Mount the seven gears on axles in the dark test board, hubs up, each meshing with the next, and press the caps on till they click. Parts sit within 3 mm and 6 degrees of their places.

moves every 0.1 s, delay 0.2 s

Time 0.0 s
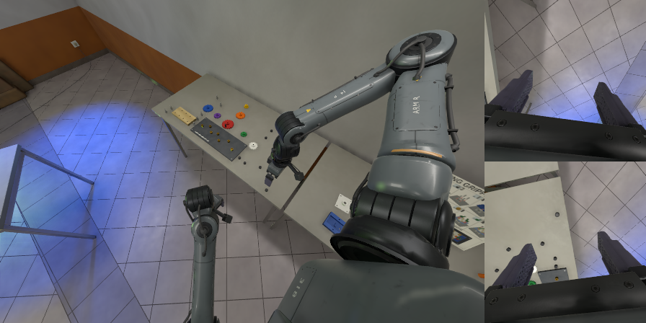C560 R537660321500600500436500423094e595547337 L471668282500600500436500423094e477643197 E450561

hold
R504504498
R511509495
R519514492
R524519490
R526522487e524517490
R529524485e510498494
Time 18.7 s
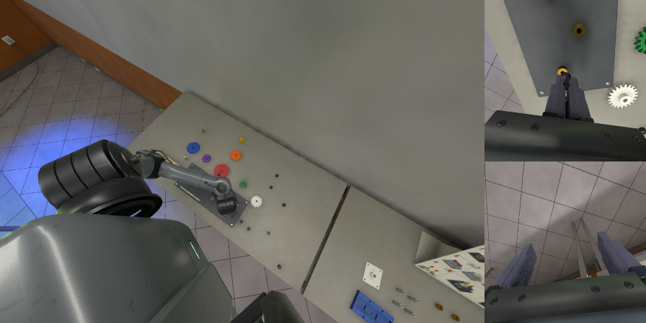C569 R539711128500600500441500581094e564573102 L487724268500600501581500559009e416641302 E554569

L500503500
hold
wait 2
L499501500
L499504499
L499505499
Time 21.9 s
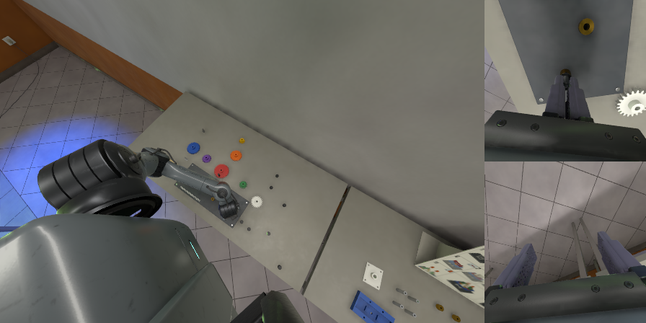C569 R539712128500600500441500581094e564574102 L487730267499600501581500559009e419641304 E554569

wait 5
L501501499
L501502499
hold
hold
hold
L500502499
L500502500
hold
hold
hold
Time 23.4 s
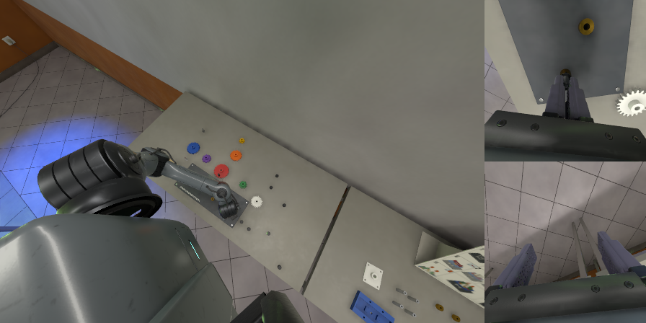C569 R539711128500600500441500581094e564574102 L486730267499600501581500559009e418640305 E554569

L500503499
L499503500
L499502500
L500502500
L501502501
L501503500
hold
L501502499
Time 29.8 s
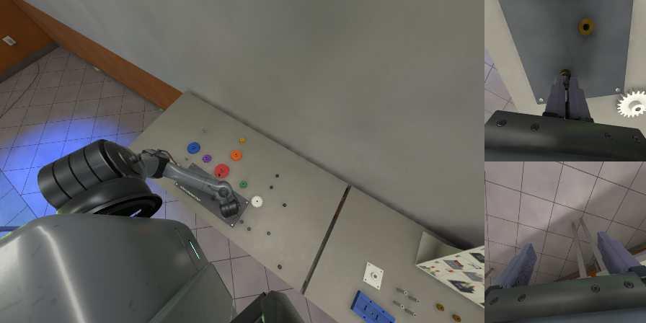C569 R538711128500600500441500581094e564573102 L487730268498600501581501559009e419641303 E554569

L506501498
L506501497
L504501498
L503501498
L501501499499499499500
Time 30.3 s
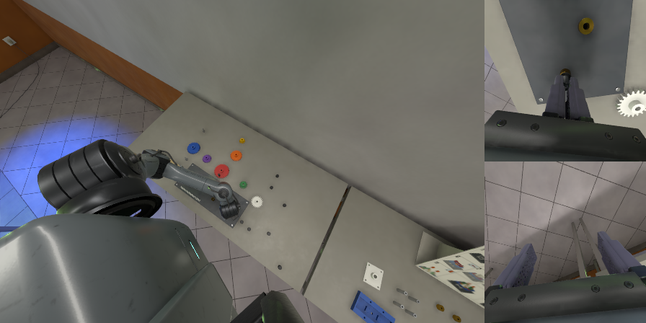C569 R539712128500600500441500581094e564573102 L487730267498600502581501559009e419641303 E554569

hold
L500501500
L499502500500500499500
L500502499
L499502499
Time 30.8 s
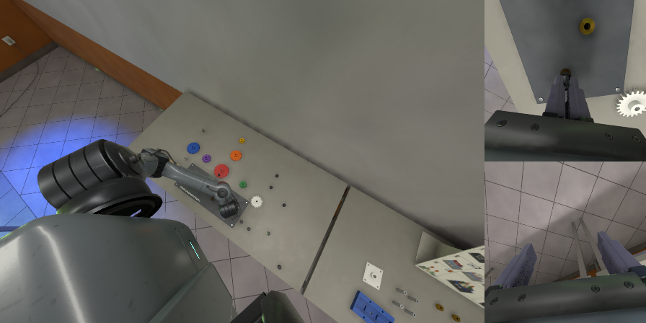C569 R539711128500600500441500581094e564573102 L487730267499600501580500560009e418640304 E554569

L498502500
L498503500
L497503500
L496503500
L495503501
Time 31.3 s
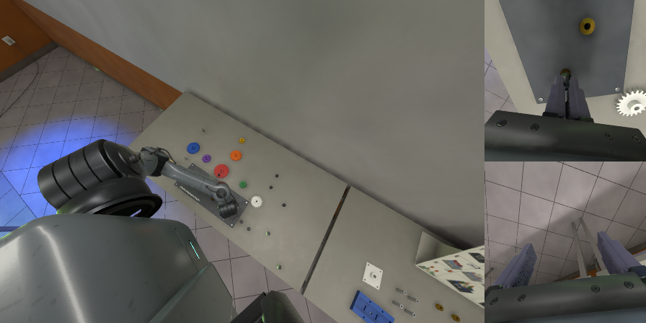C569 R539711128500600500441500581094e564574102 L487730267500600501580500560009e418640305 E554569

L494503502
L494503503
L494503503
L493503504
L493504505
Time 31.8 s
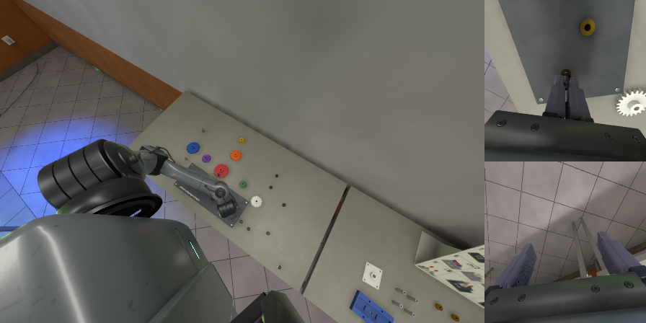C569 R539711128500600500441500581094e564573102 L486730268500600500580499559009e417639306 E554569

L493504506
L493504506
L494504507
L494504508
L495504508
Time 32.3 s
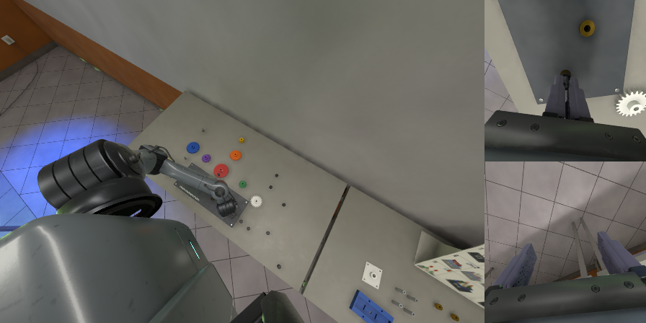C569 R539711128500600500441500581094e564574102 L486730268501600500580500559009e417639306 E554569

L496504507
L497504506
L497503504
L498503503502499501500
L498503502
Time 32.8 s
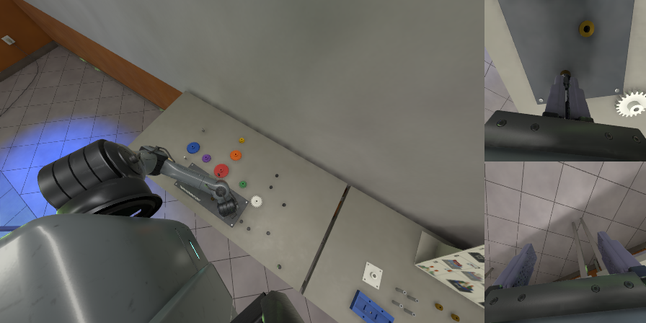C569 R539711128500600500441500581094e564574102 L486730268500600500580500559009e417640306 E554569

L499503502
L499503501
hold
hold
L500503501
L501503501
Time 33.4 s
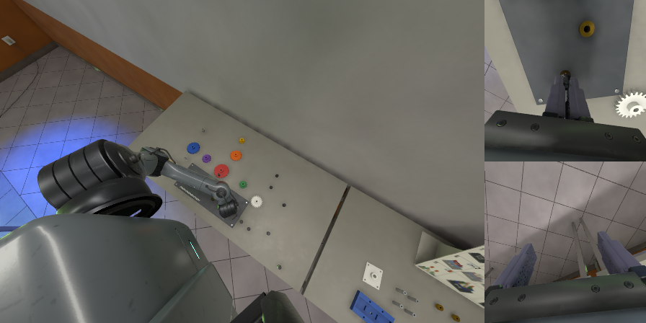C569 R539711128500600500441500581094e564574102 L486730268499600501580500560009e418640305 E554569

L501502500
L501502499
L501502498
L500502499
L500502501
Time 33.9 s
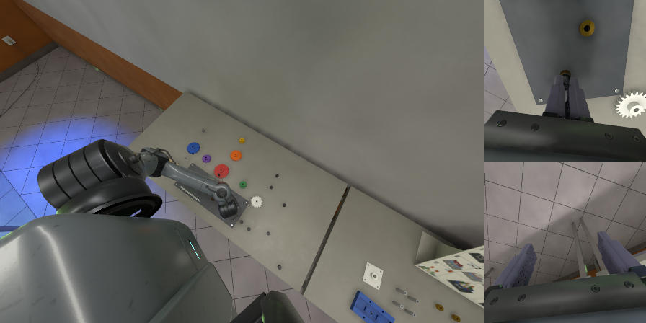C569 R539711128500600500441500581094e564573102 L486731267499600502580500560009e418640304 E554569

L499503501
hold
hold
L499503501500501500500
L499502500500502500500
hold
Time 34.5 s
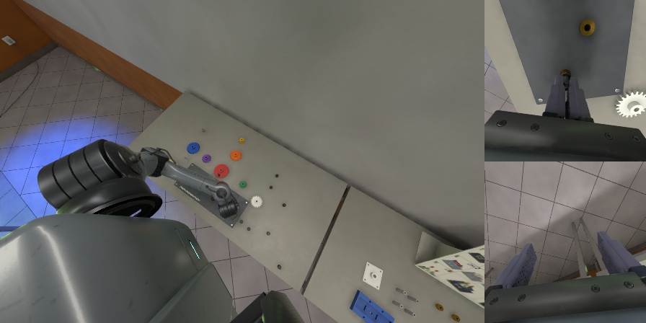C569 R539711128500600500441500581094e564574102 L486731268499600501581500559009e418640305 E554569

L499503500500499500500
L499503499500497500500
L498503499500497500500
L498502499500500500500
L498502499500503500500
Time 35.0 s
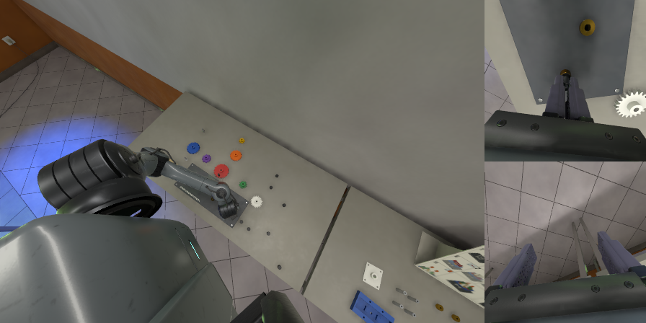C569 R539711128500600500441500581094e564574102 L486731267499600502579499561009e418640305 E554569

L498503499499503500500
L498503499499500501500
L498503499500497501500
L498503499500497500500
L498503499500500500500
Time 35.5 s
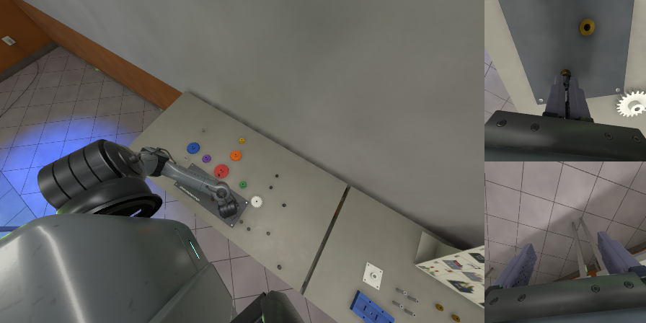C569 R539711128500600500441500581094e564574102 L486731267499600502579500561009e418640304 E554569

L498503499500503500500
L499503499500503500500
hold
L499502498499498501500
L499503498499496501500
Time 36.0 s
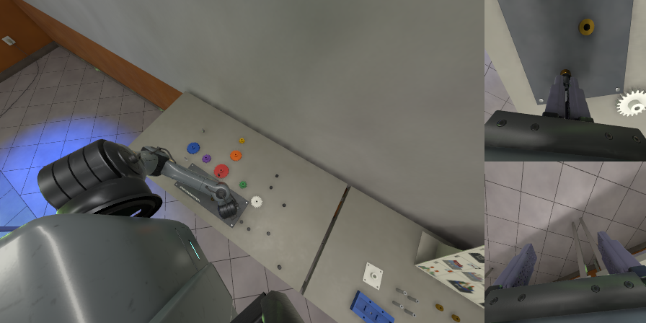C569 R539711128500600500441500581094e564574102 L486731267500600502581499559009e418640305 E554569

L499503498500498500500
L499502497500502500500
L499502497499504500500
L499503497
L498503496499499500500
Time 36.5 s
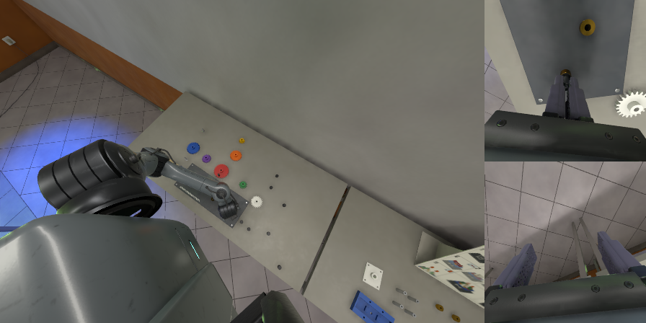C569 R539711128500600500441500581094e564574102 L486731267499600502581500559009e418640305 E554569

L498503496500496500500
hold
L497503497499501500500
L497502497498504500500
L497503497499503501500
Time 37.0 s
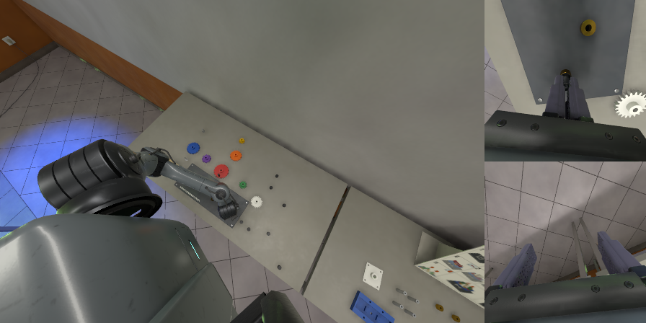C569 R539712128500600500441500581094e564574102 L486731267500600502580499560009e418640305 E554569

L497503497499500501500
L497503498499497501500
L498503498499497500500
L498503498500500500500
L499503498500503501500
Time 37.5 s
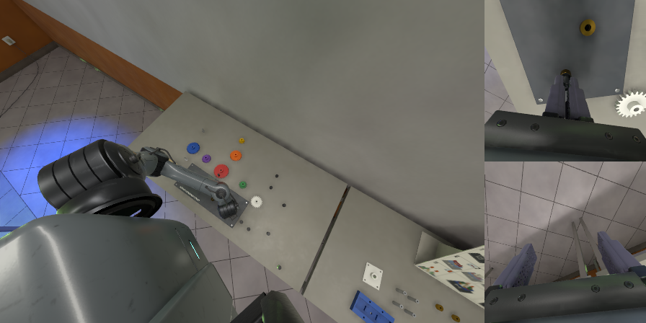C569 R539711128500600500441500581094e564574102 L486731267500600502579499561009e418640305 E554569

L499503498499503501500
L499503498499500500500
L500503497500498500500
L500503497500497500500
L500503496
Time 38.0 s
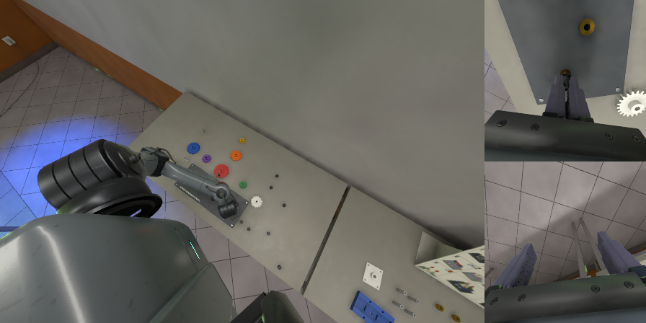C569 R539712128500600500441500581094e564574102 L486731267499600502580500560009e418640304 E554569

L499502496499502500500
L499502495499504500500
L499502495499502500500
L499503495498498500500
L498503495498496500500
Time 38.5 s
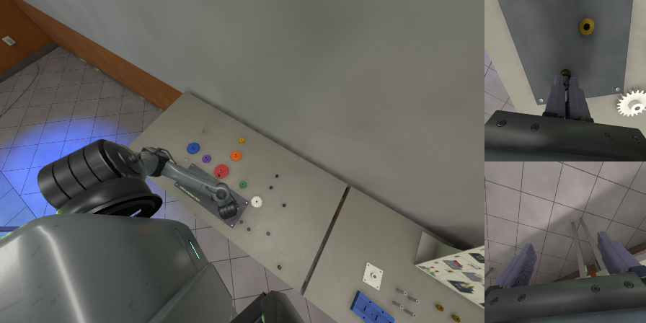C569 R539712128500600500441500581094e564574102 L486731267499600503581499559009e418640305 E554569

L497503494499498500500
L496503495499502500500
L496503495498504501500
hold
L497503496499501501500
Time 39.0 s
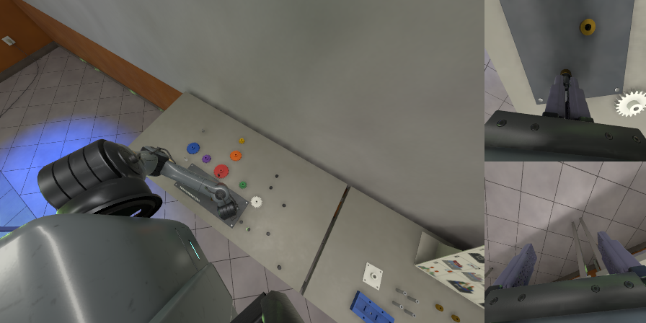C569 R539712128500600500441500581094e564574102 L486731267500600502581499559009e418640305 E554569

hold
hold
L500500499500500500513
hold
hold
hold
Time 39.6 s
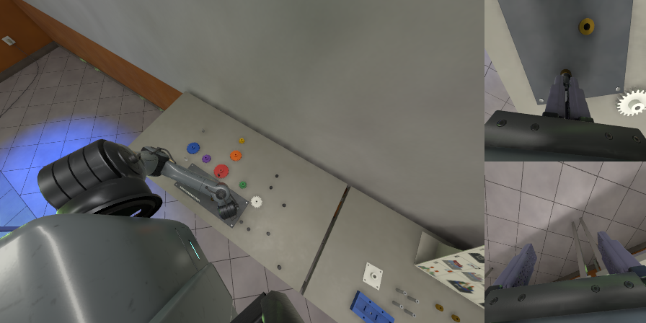C569 R539711128500600500441500581094e564574102 L486731267500600503581499558009e418640305 E554569

hold
hold
L499499500
L498494498499498501500
L497486498
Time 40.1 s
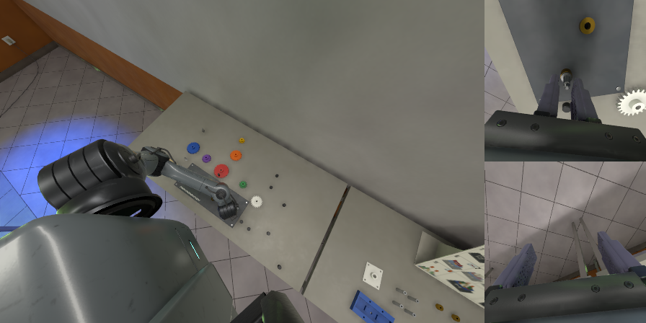C569 R539711128500600500441500581094e564573102 L486730267500600502581499558022e418640305 E554569

L499474497499500500500
L500465499
L501467500499500500500
L503473500499500499500e493514422
L501477501e495506400
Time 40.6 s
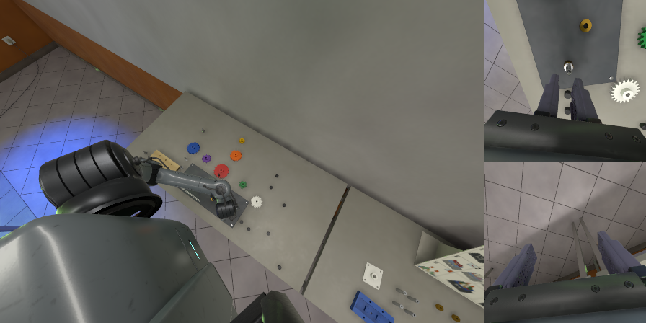C569 R539711128500600500441500581094e564574102 L486716266500600500580501560022e412644289 E554569

L496481501500500501500e498497408
L496484500e501492437
L499490502501500501500e501495470
Le501498492
hold
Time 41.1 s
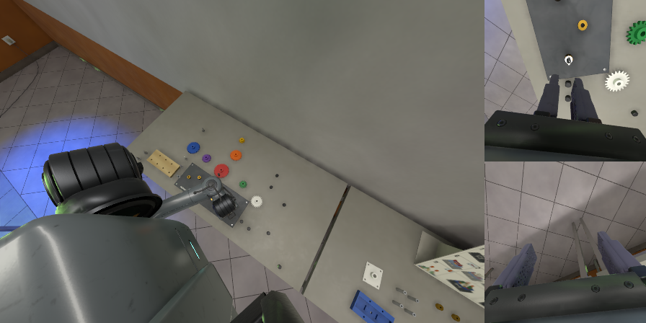C569 R539711128500600500441500581094e564573102 L486706266500600498580501559022e411644250 E554569

hold
L500500500
R500503500 L500499500e501501491
R500507500e500507500 Le504503480
R500511500e500511500 Le507506472
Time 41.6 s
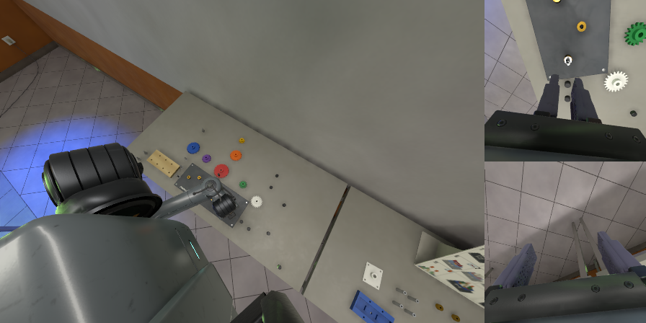C569 R539712128500600500441500581094e564574102 L486706266500600499580501560022e411644249 E554569

R500514500e500514500 Le508507470
R500514500e501514500 Le507507474
R499511500e501511500 L500500500e506506481
R500507500e500507500 L500501500e504504490
L500500500
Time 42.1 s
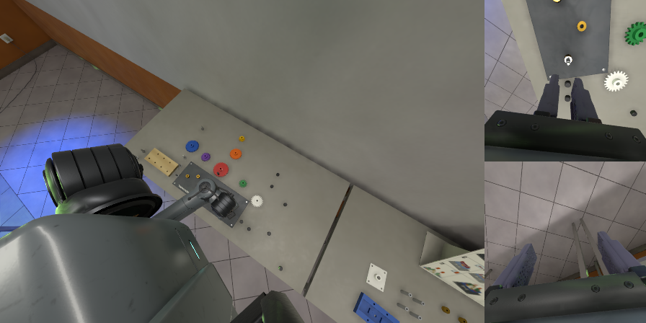C568 R531712128500600500442500581094e557574101 L479699266500600499581501559022e409640235 E554569

hold
hold
hold
R500500500 L492502506500501500504e490499505
L482503512500503500500e478496509
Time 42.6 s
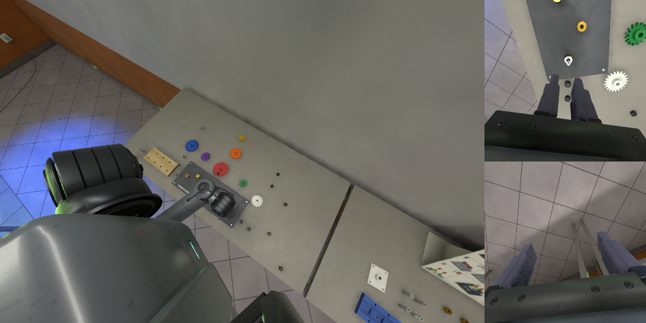C568 R537711129500600500441500581094e562573102 L484697267500600499580501559022e414638234 E554569

L470504518500505500500e468491511
L463505523500507500500e463486509
L459506526500507500500e470484501
L458506527501508500500e482485493
L458506527501508500500e492487486
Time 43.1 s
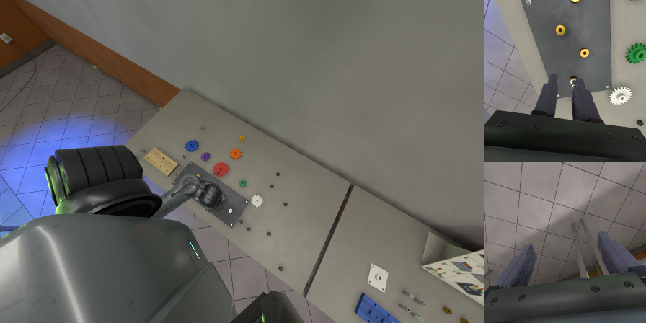C568 R537711129500600500441500581094e562573102 L467700277499600499586501551026e399632237 E554569

L457506528501508500500e501493486
L457506527500508500500e499499499
L457506527500508500500e479495519
L456505528500507500500e457484533
L456506527500507501500e458481529
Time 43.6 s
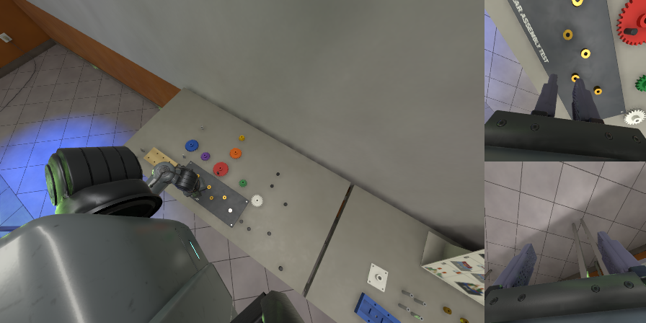C568 R537710129500600500441500581094e562572102 L440703294500600499593500536026e394628236 E554569

L458506527501508500500e473482519
L459506526500508500500e480486513
L457506526500508500500e484487513
L457508527501508500500e488490511
L460513525501507500500e495497508
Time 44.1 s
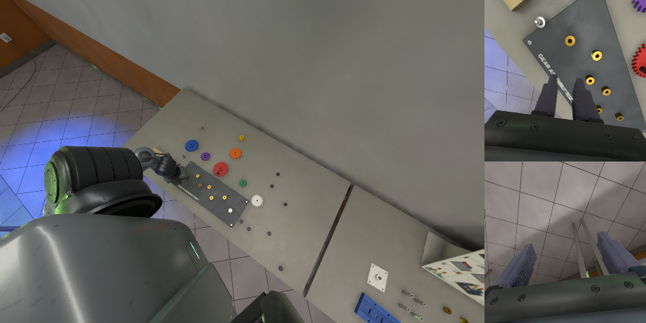C568 R537711129500600500441500581094e562573102 L419707308500600499597500522026e378619248 E554569

L467517521500507500500e498501508
L479518514500505500500
L490517506
L497510501501501500500
hold
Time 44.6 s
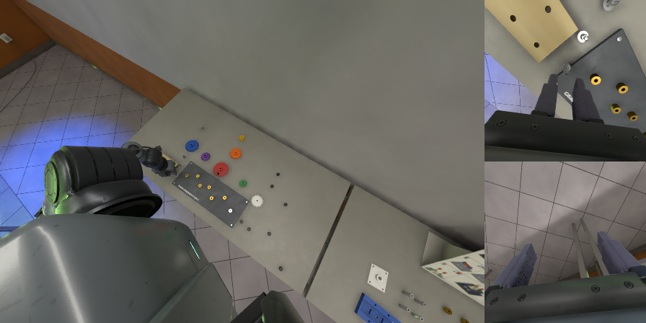C568 R537711129500600500441500581094e562573102 L403715317500600500599500512026e376619252 E554569

L500500500
hold
L501501500
L502505500
L502510500
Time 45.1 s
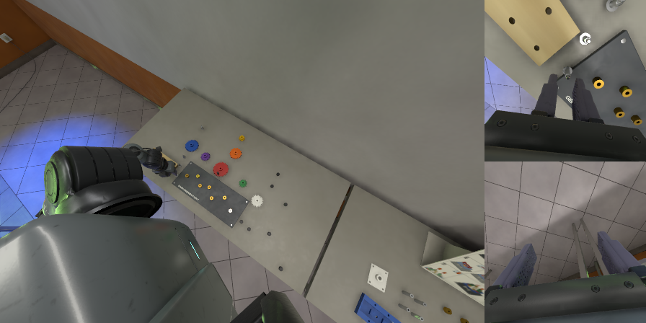C568 R537711129500600500441500581094e562573102 L403716317500600500599500512026e376619252 E554569

L502515500
L502518500
L501516500
L500511500
L500506500
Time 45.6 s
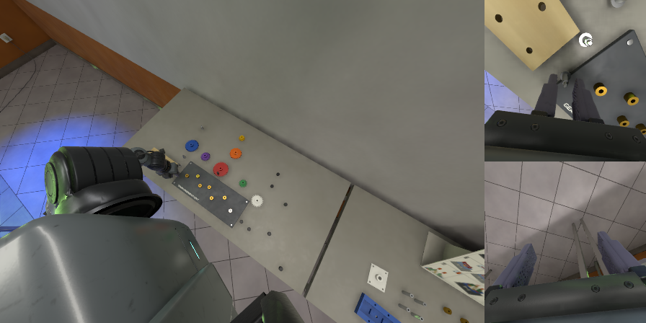C568 R537711129500600500441500581094e562573102 L404725317500600500599500512026e378622253 E554569

hold
hold
L500499500500500500474
hold
hold
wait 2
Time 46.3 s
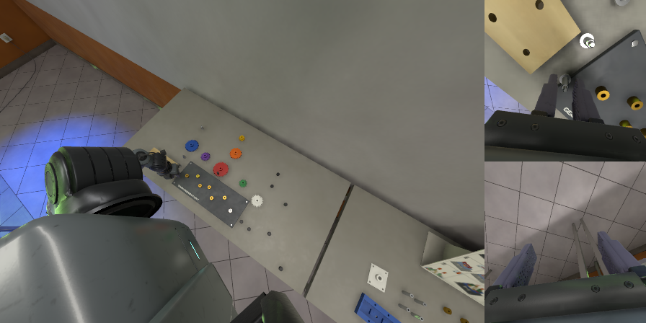C568 R537711129500600500441500581094e562573102 L404726317500600500599500512026e378622253 E554569

hold
hold
hold
L500499500
L500491500e500500498
L503482499e499498496
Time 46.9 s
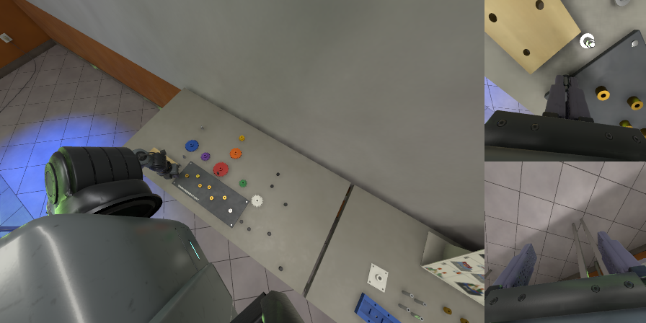C568 R537711129500600500441500581094e562573102 L404726317500600500599500512008e378622253 E554569

L516479493e501498493
L530481486e505502491
L540488481e509506490
L545495479e513509491
L546499479e516511491
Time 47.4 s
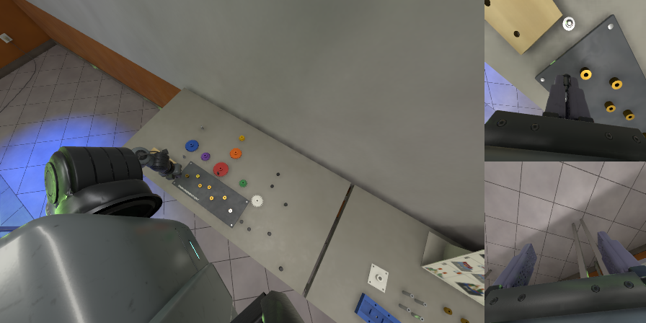C568 R537710129500600500441500581094e563573102 L419716310500600500599500511008e380622248 E554569

L546500480e517512491
L545500479e517511492
L545500479e515509494
L546500479
L546500480
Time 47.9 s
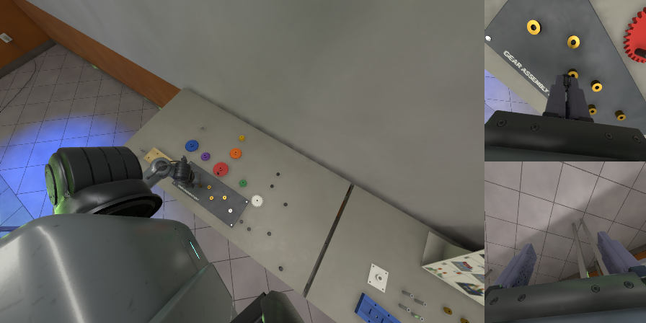C568 R537710129500600500441500581094e563572102 L444716299500600500599500512008e389628244 E554569

L545500480
L545500480
L542500481
L537500483499500499500
L527500487
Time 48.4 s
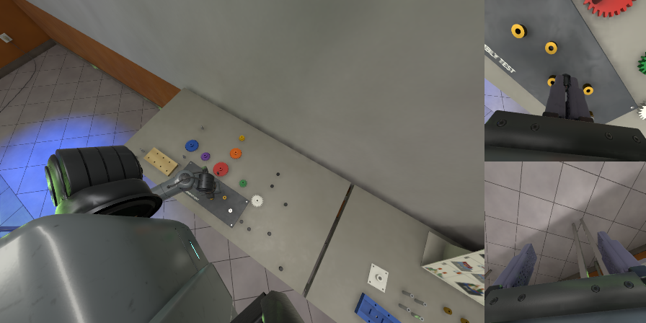C568 R537710129500600500441500581094e563572102 L467716289499600501599500511008e391633254 E554569

L518501491
L509503496500500500500
L502504499
L500503500
hold
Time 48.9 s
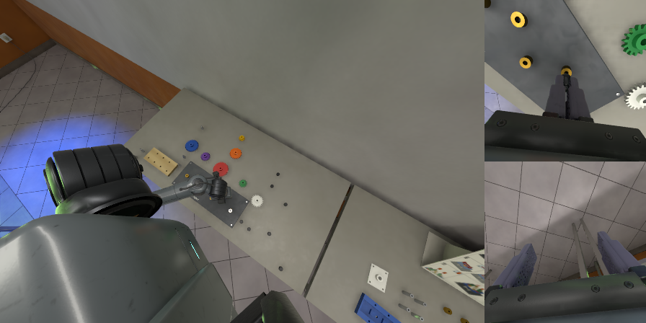C568 R537710129500600500441500581094e563573102 L476717285500600500599500511008e394637260 E554569

hold
hold
L501502500
L501504500
L501505500
L500505500
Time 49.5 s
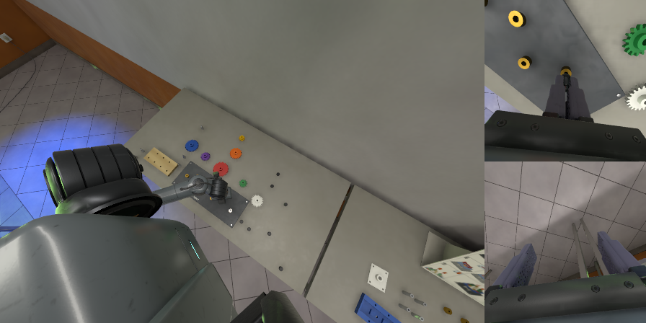C568 R537710129500600500441500581094e563572102 L476718285500600500599500511008e395637261 E554569

L500505500
L500505500
L500505500
L500504500
L500504500
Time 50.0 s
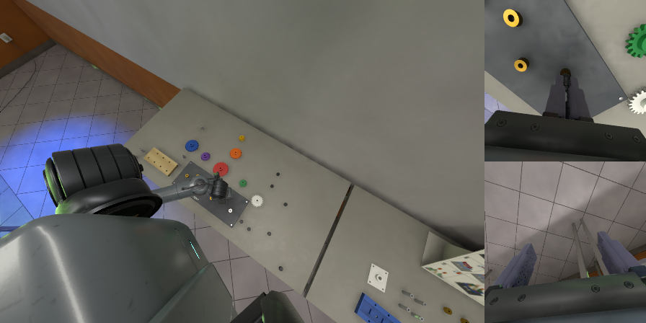C568 R537710129500600500441500581094e563572102 L476721285500600500599500511008e394637264 E554569

L500504500
L500503500
hold
hold
L500500500
hold
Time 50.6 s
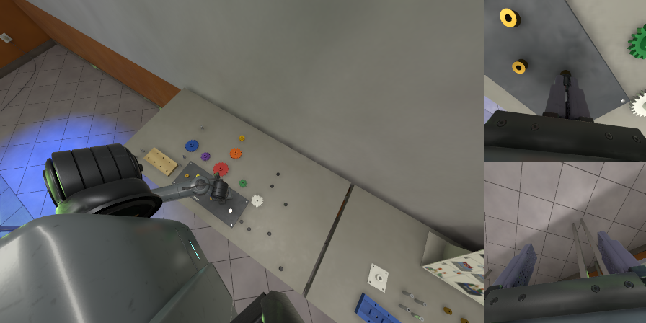C568 R537710129500600500441500581094e563573102 L476722285500600500599500511008e394637265 E554569

hold
hold
L500500500500500500513
hold
hold
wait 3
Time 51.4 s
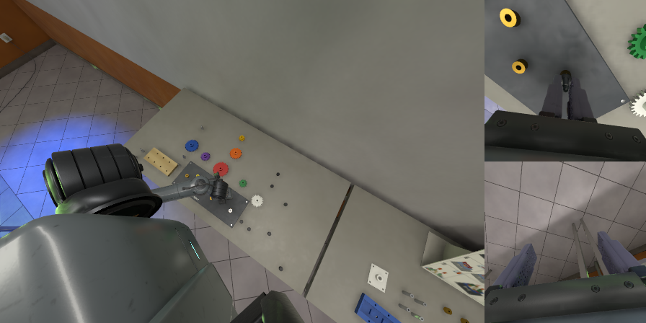C568 R537710129500600500441500581094e563572102 L476722285500600500599500511021e394637265 E554569

L500497500
L500489500
L498481501
L493474506500497500500
L488475509500496500500
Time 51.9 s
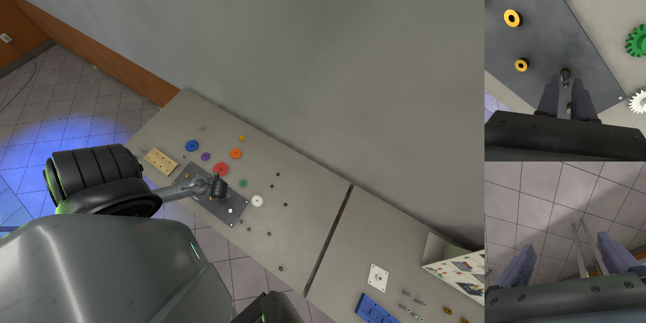C568 R537710129500600500441500581094e563573102 L475716286500600500599500512021e394637260 E554569

L491486505500497501500e506499480
Le504503503
Le503505510
Le505506510
Le506506510
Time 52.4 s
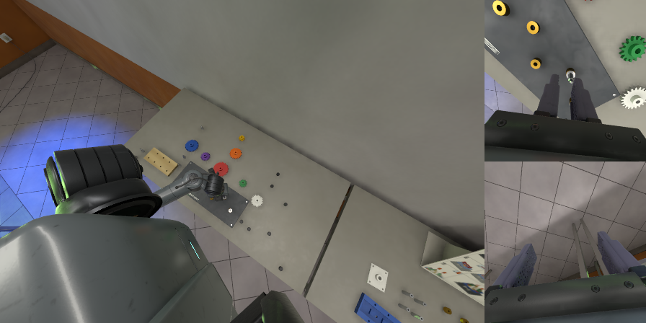C568 R537711129500600500441500581094e562573102 L472711288500600500599500516021e397637252 E554569

Le505506512
Le506507514
Le504506515
Le502504519
Le501504530
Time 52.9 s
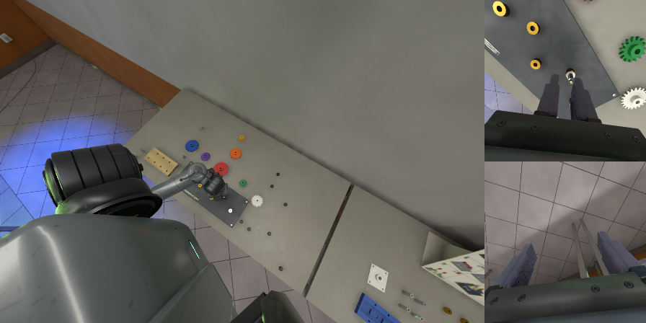C568 R537711129500600500441500581094e562573102 L472711288500600500599500516021e399639260 E554569

Le499503548
Le496501566
Le498497552
L500502496499500500500e497493555
Le498490549
